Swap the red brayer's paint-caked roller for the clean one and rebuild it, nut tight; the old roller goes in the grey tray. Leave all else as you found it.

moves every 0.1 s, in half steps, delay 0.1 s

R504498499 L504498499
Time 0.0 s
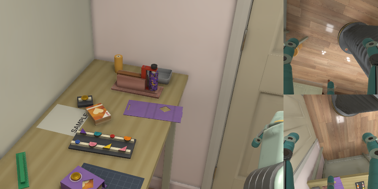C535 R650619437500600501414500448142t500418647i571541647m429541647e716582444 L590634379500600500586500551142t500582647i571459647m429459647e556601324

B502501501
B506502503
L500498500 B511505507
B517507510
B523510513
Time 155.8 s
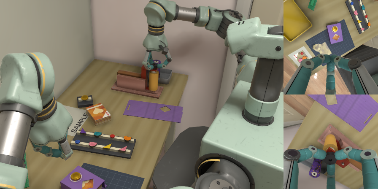C535 R516660525499600500403499523020t500481632i515509631m485510631e586614525 L457631377507597525525474593000t500507646i506495647m493496647e457610302

hold
hold
hold
R503496497500484500500t500505497i494496497m506495496
R503496497500464500500t500502499i498499499m502498499
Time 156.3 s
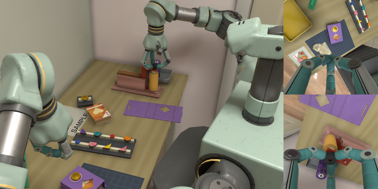C535 R516660525500600500406500535020t500481632i515509631m485509631e586615525 L458631377507597525525474593000t500507646i506495647m493496647e457610302

R503496497500428500500t500499500i501500500m499500500
R502496499500396500500t500498500i502501500m499501500
R502496499500374500500t500497500i503501500m498502500
R502496499501366502500t500496500i504501500m497502500
R502498499501364502500
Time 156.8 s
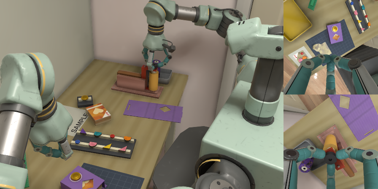C535 R516660525500600500404500472025t500478632i517511632m483511632e586613525 L458631376507597525525474593000t500507646i506495647m493496647e457610302

R502498499501364502500
R502498499500364500500i502501500m498501500
R502498499500364500500
R502496499500364500500e496482495
R502496499500364500500
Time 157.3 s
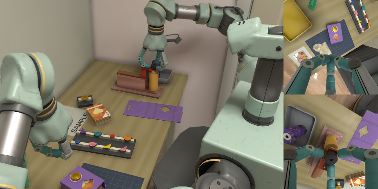C535 R516660525500600500474500404032t500476632i521512632m480512632e586610524 L458631377507597525525474593000t500507646i506495647m493496647e457610302

R502496499501364502500
R503498497501364502500
R503498497501364502500
R502498499500364500500
R502498499500364500500
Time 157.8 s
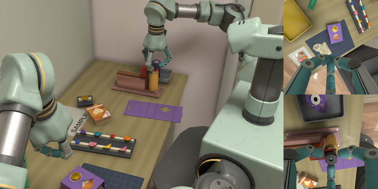C535 R516660525500600500568500427032t500476632i521512632m479513632e587607523 L458631377507597525525474593000t500507646i506495647m493496647e456610302

R502496499500364500500 Li495503497
R502498499501364502500m499500500e498482494 Lt500495498
R502496499501364502500
R502496499500364500500
R502496499500364500500
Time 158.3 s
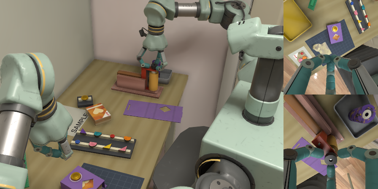C535 R516660525500600500598500519033t500476632i521512632m479513632e587604522 L458631377507597525525474593000t500507646i506495647m493496647e457610302

R503498500500364500500 Lt500496498
R502498499500364500500
R502498499500364500500
R502498499501364502500
R502498499498364501500
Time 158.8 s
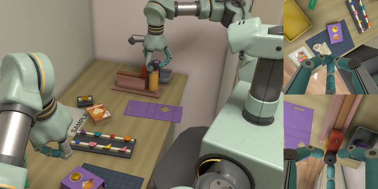C535 R516660525500600500536500593033t500476632i521512632m479513632e587602521 L458631377507597525525474593000t500507646i506495647m493496647e457610302

R503498497500364500500
R502496499500364500500
R502496499501372502500
R502496499500410500500
R502498499500452500500
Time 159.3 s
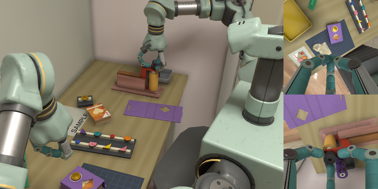C535 R516660525500600500442499581033t500476632i521512632m479513632e587600521 L458631377507597525525474593000t500507646i506495647m493496647e456610302

hold
hold
hold
R503498497500502500500t500504500i497498500m503498500
R503498497500504500500t500505500i496498500m504498500
Ri496498500m504498500
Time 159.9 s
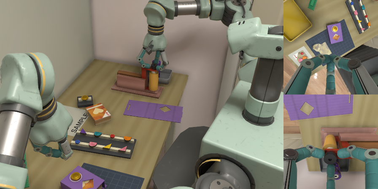C535 R516660525500600500432500573030t500478632i520511632m480512632e587600521 L458631377507597525525474593000t500507646i506495647m493496647e456610302

R502498499500506500500t500503500i496498500m504498500
R502498499500516500500t500498500i496498500m504497500
R502498499500532500500i496497500m504497500
R502498499500568500500t500501499i498499498m502499498
R503498500500600500500t500505498i494497496m505497496e496502501
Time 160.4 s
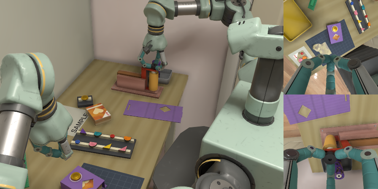C535 R516660525500600500442500582022t500478632i516508633m484509633e587600521 L457631377507597525525474593000t500507646i506495647m493496647e457610302

R504498499500624500500t500508496i490495493m509495493
R504498499500632500500t500508496i490495493m509494493 Lt500497498
R502498499500636500500m509494494
R502496499500636500500i491495494
R502496499500636500500m508494495
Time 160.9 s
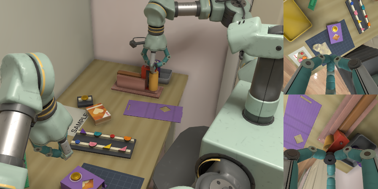C535 R516660525500600500530500595019t500481632i514508631m486509631e587601522 L458631377507597525525474593000t500507646i506495647m493496647e457610302

R502496499500636500500
R502496499500636500500
R502496499500636500500
R502496499500636500500e493506501
R500496497500636500500
